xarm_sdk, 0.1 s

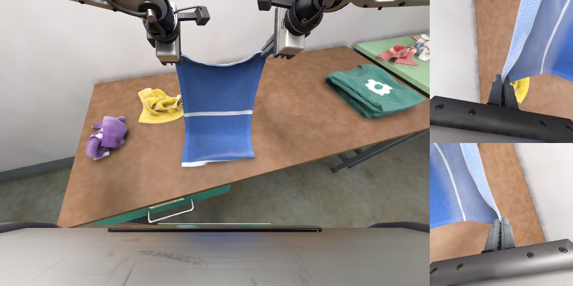R 564 -151 1124, 59 20 -78, 80 0 60, 3. L 557 108 1110, 60 0 -80, -80 0 -60, 3. Base. Head 0 58. Camera 109 0 1339, 53 0 -85, 0 -100 0
right.set_servo_cartesian([564.0, -151.4, 1124.0, 142.3, -9.3, 97.1])
right.set_gripper_position(22)
left.set_servo_cartesian([557.4, 108.4, 1110.1, -142.8, 0.2, -89.8])
left.set_gripper_position(21)
base.move(0.0, 0.0, 0.0)
head.move(0.0, 57.9)

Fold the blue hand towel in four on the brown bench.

right.set_servo_cartesian([590.2, -151.1, 1097.2, 143.9, -8.5, 95.8])
right.set_gripper_position(5)
left.set_servo_cartesian([582.7, 108.5, 1084.3, -144.3, 0.2, -90.3])
left.set_gripper_position(0)
base.move(0.0, -0.1, 0.0)
head.move(-0.1, 57.9)
